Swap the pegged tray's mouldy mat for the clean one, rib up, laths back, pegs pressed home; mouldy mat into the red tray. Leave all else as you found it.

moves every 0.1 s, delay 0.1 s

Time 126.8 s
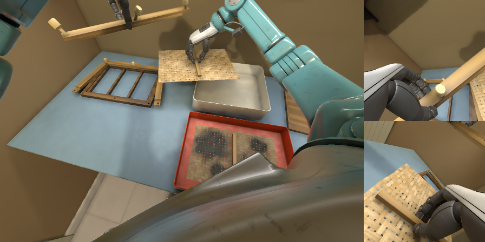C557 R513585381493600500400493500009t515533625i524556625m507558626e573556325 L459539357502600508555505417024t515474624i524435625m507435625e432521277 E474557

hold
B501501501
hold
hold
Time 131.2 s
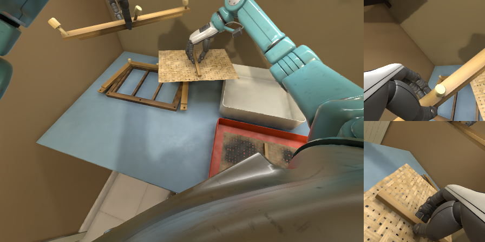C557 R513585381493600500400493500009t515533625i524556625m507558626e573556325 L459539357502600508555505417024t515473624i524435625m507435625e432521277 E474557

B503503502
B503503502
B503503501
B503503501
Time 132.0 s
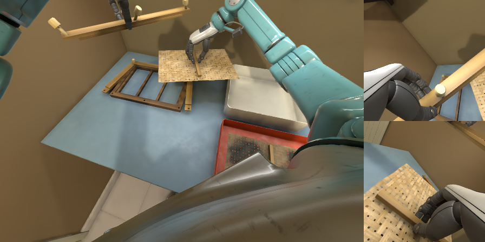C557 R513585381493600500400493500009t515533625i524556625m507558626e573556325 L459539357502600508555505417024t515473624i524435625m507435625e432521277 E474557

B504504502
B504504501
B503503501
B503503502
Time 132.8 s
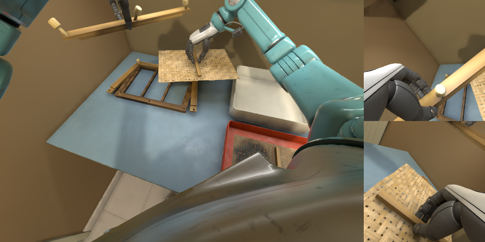C557 R513585381493600500400493500009t515533625i524556625m507558626e573556325 L459539357502600508555505417024t515473624i524435625m507435625e432521277 E474557

B503504502
B503504502
B504503501
B504503501
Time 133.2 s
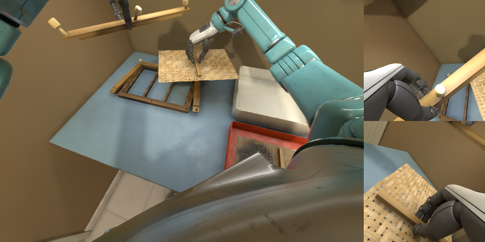C557 R513585381493600500400493500009t515533625i524556625m507558626e573556325 L459539357502600508555505417024t515473624i524435625m507435625e432521277 E474557

B503503502
B502503502
B503503501
B503503501
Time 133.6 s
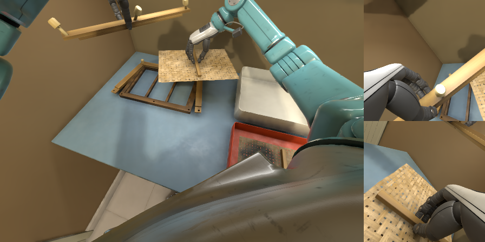C557 R513585381493600500400493500009t515533625i524556625m507558626e573556325 L459539357502600508555505417024t515473624i524435625m507435625e432521277 E474557

B502503501
B502502501
B502502501
B502502501
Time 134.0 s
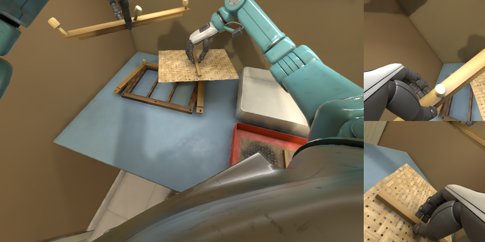C557 R513585381493600500400493500009t515533625i524556625m507558626e573556325 L459539357502600508555505417024t515473624i524435625m507435625e432521277 E474557

hold
B501501501
B501501501
B501501500
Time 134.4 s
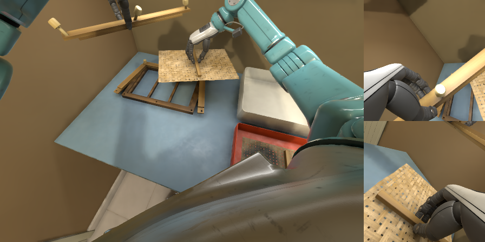C557 R513585381493600500400493500009t515533625i524556625m507558626e573556325 L459539357502600508555505417024t515473624i524435625m507435625e432521277 E474557

hold
hold
B502502501
B510510505
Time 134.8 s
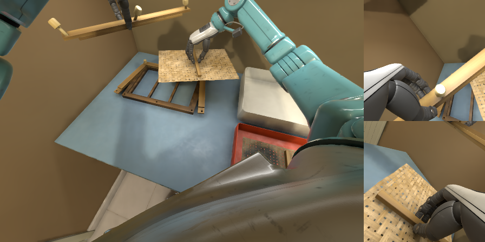C557 R512585381493600500400493500009t515533625i524556625m507558626e573556325 L459539357502600508555505417024t515473624i524435625m507435625e432521277 E474557

B520522511
L495501501500500500500 B528530514
L495501501 B530532514
B524526512
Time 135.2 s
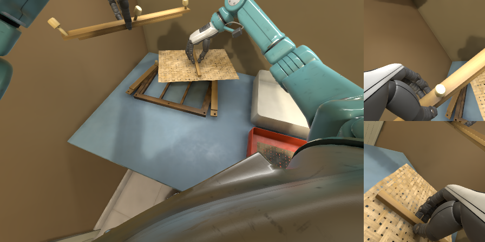C557 R513585381493600500400493500009t515533625i524556625m507558626e577556324 L459540357502600508555506417024t515473624i524435625m507435625e435521276 E474557

B513514507
hold
hold
hold
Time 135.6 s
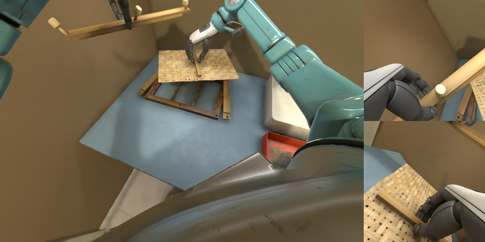C557 R513585381493600500400493500009t515533625i524556625m507558626e572556325 L459539357501600508555506416024t515473624i524435625m507435625e432521277 E474557

hold
hold
hold
hold
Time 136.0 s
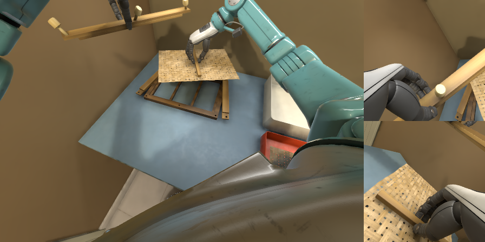C557 R513585381493600500400493500009t515533625i524556625m507558626e573556325 L459539357501600508555506417024t515473624i524435625m507435625e432521277 E474557

hold
R497504497500502500500
R495510493500505500500
R491519486500510499500
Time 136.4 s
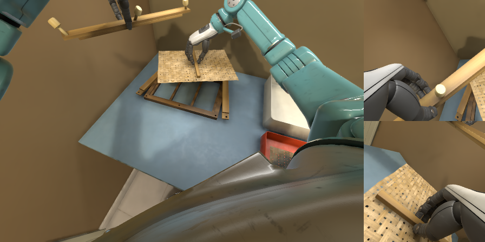C557 R512587380493600500400493503009t515533625i524556625m507558626e575558324 L459539357502600508555506417024t515473624i524435625m507435625e432521277 E474557

R485526480500513499500
R481532475499516499500
R480535474499517499500
R482534475500517499500
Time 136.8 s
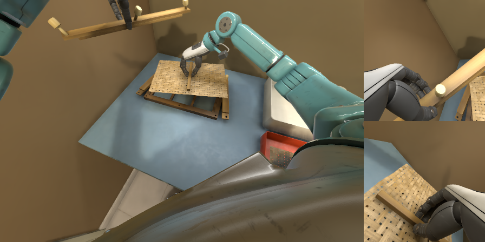C557 R503602369496600501404496529009t515533625i524556625m507558626e581566318 L459539357502600508555506417024t515473624i524435625m507435625e432521277 E474557

R484530477500515500500
R488522483500511500500
R492513489499507500500
R496506495
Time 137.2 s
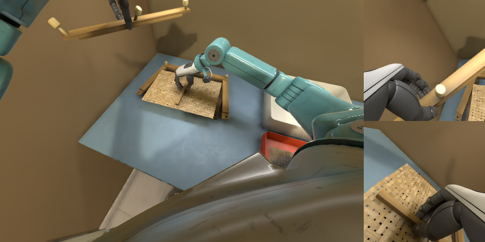C557 R499610363496600502409496542009t515533625i524556625m507558626e582572314 L459539357502600508555506417024t515473624i524435625m507435625e432521277 E474557

R499502498500501500500
R500500500
hold
R500501500
R501505500
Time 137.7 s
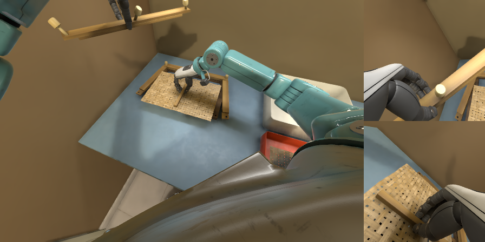C557 R499610362496600502410496543009t515533625i524556625m507558626e582572314 L459539357501600508555506417024t515473624i524435625m507435625e432521277 E474557

R501511499500499499500
R501513499
R500513499500500499500
R500510500
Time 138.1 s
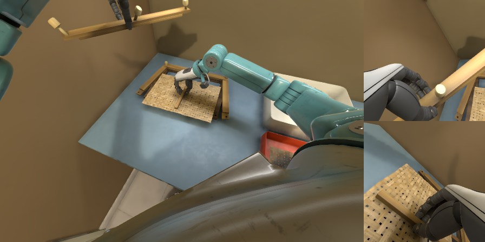C557 R499615362497600502409497542009t515533625i524556625m507558626e582574313 L459539357501600508555506417024t515473624i524435625m507435625e432521277 E474557

R500507500
R500503500
R500501500
hold
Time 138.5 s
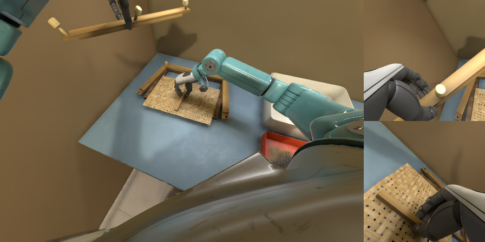C557 R499617362498600502409497542009t515533625i524556625m507558626e582574312 L459539357501600508555506417024t515473624i524435625m507435625e432521277 E474557

hold
R501500502
R503500504
R503500506
R502500508
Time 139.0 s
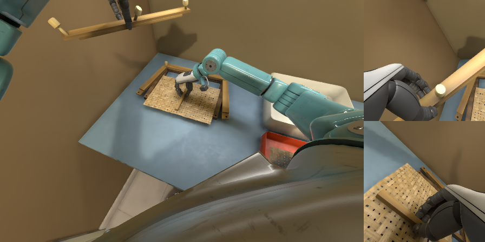C557 R500617364498600502409497542009t515533625i524556625m507558626e582574313 L459539357501600508555506417024t515473624i524435625m507435625e432521277 E474557

R502500509
R503500509
R504500511
R505500512
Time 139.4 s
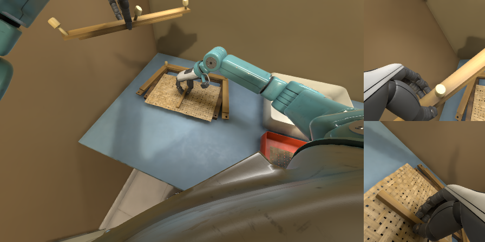C557 R501617368498600502409497542009t515533625i524556625m507558626e580574314 L459539357501600508555506417024t515473624i524435625m507435625e432521277 E474557

R505500514
R505500514
R505501514
R506500514
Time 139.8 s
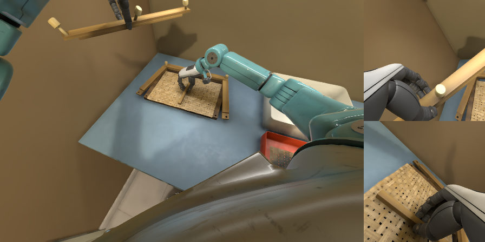C557 R503618374497600502409497542009t515533625i524556625m507558626e578573315 L459539357501600508555506417024t515473624i524435625m507435625e432521277 E474557

R506500514501500500500
R505501514
R503501509502500499500
R501502503503500498500
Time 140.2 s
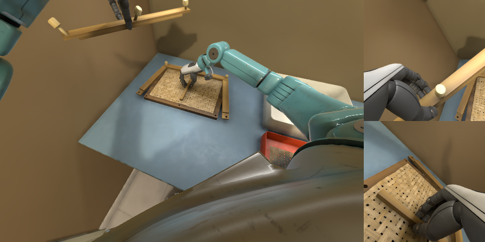C557 R505618379498600503409497542009t516533625i524556625m507558626e577572316 L459539357501600508555506417024t515473624i524435625m507435625e432521277 E474557

hold
hold
Lt503481495
hold
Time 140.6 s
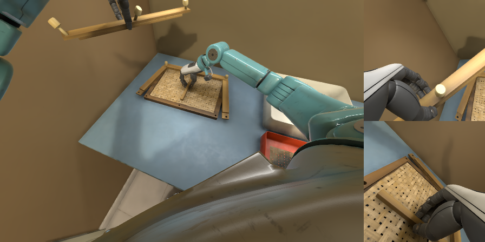C557 R505618379499600505409497542009t516533625i524556625m507558626e577572316 L459539357501600508555506417024t515473624i524435625m507435625e432521277 E474557

Rt503509497i498493497m500498499
Rt501502500i500498500m500499500
R500498500t500499500i500501500m500501500
R500497500t500499500i500502500m500502500
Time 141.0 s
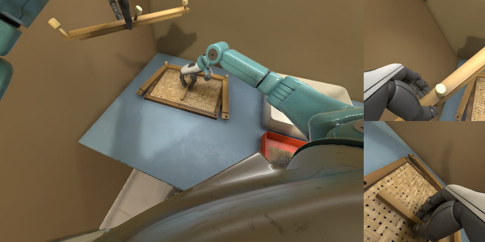C557 R505618379499600505409497542011t515532625i525557626m507559626e577572316 L459539357501600508555506417024t516473624i524435625m507435625e432521277 E474557

R500497500t500499500i500502500m500502500
R500496500t500498500i500503500m500503500
R500494500t500494500i500508500m500506500
R500491500t500490499i500512499m500511499
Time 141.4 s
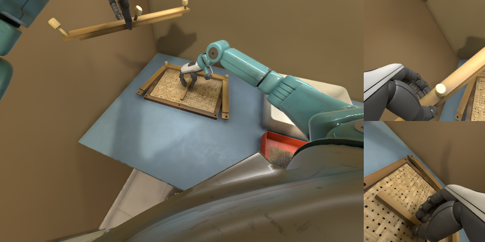C557 R505616379499600505409497542018t515529625i525561626m507563626e577571317 L459539357501600508555506417024t516473624i524435625m507435625e432521277 E474557

R495488499t500487499i499516499m500514499
R480489497499502501500t500484499i499517500m500516500 Lt501481495
R464492496499504501500t500486500i500515500m499514500
R454497494499504500500t500491500i500509500
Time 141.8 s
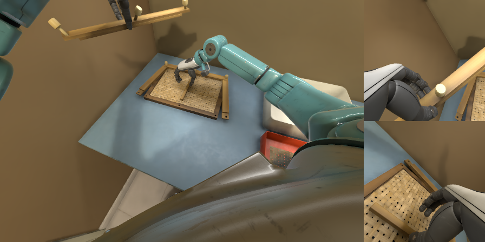C557 R497612378498600504411497545054t515512624i524581625m507581625e572571318 L459539357501600508555506417024t515473625i524435625m507435625e432521277 E474557

R449500494500504500500i500504500
R447501493500505501500t500499500
R446501493499505501500
R446501493499505501500e456497503
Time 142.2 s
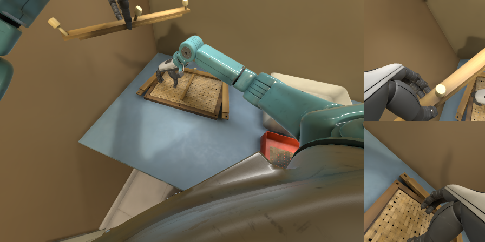C557 R475612375498600503414497551062t515508624i524585625m506585625e555572321 L459539357501600508555506417024t515473625i524435625m507435625e432521277 E474557

R448501494500505501500
R452501494500504501500
R460502494500504500500
R473502496500503500500
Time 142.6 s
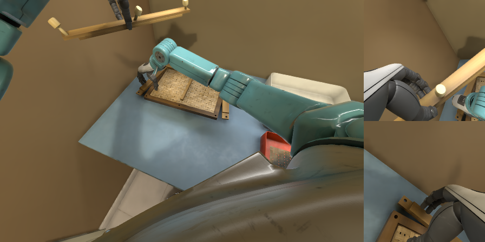C557 R453613372498600502418497557062t515508624i524585625m506585625e537570320 L459539357501600508555506417024t515473625i524435625m507435625e432521277 E474557

R486505498
R495509500
R500511499
R506509497
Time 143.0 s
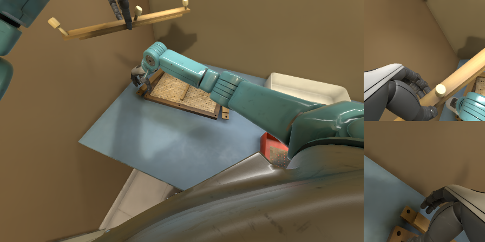C557 R451616372498600502418497557062t515508624i524585625m506585625e533570319 L459539357501600508555506417024t515473625i524435625m507435625e432521277 E474557

R511506494
R514503492
R515501492
R513500493
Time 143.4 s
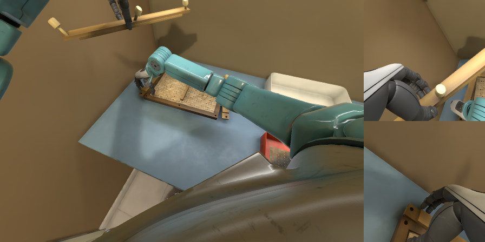C557 R456618369497600502418497557062t515508624i524585625m506585625e540574319 L459539357502600508555506417024t515473625i524435625m507435625e432521277 E474557

R510500494
R508500496
R505500497
hold
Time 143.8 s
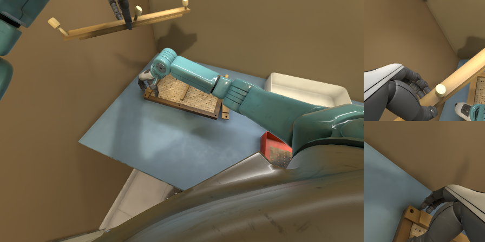C557 R460617367497600502418497557062t515508624i524585625m506585625e544576318 L459539357502600508555506417024t515473625i524435625m507435625e432521277 E474557

hold
hold
R498496501
R496492502
R497489501
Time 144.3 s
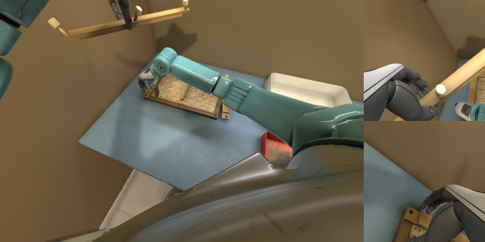C557 R459616368498600502418497557062t515508624i524585625m506585625e543575319 L459539357501600508555506417024t515473625i524435625m507435625e432521277 E474557

R502487500
R515487496500499501500
R530489491500497501500
R543495488500496500500e547502499
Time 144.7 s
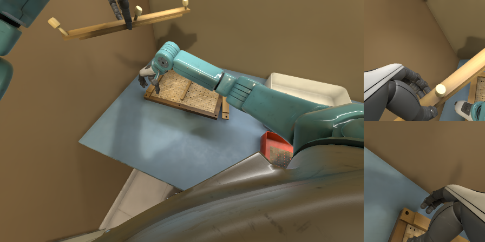C557 R465611366497600502417496556062t515508624i524585625m506585625e551575319 L459539357502600508555506417024t515473625i524435625m507435625e432521277 E474557

R549499486500496500500
R551501485499495500500
R552502485499495500500
R553502486500495500500
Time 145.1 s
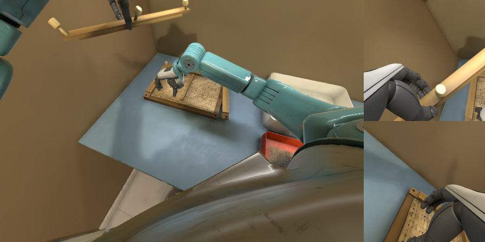C557 R486611360496600502413496550062t515508624i524585625m506585625e573575316 L459539357502600508555506417024t515473625i524435625m507435625e432521277 E474557

R552502486500495500500
R552502485499496500500
R552502485499496500500
R552501485500495500500
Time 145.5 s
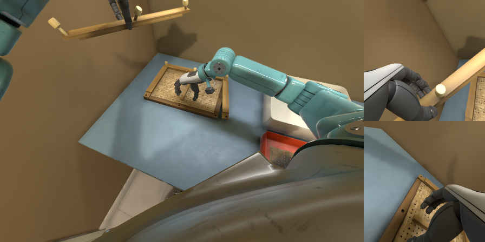C557 R509612353496600502410495544062t515508624i524585625m506585625e595568308 L459539357502600508555506417024t515473625i524435625m507435625e432521277 E474557

R551501486500495500500
R551501486499495500500
R551502486499495500500
R548502486500496500500
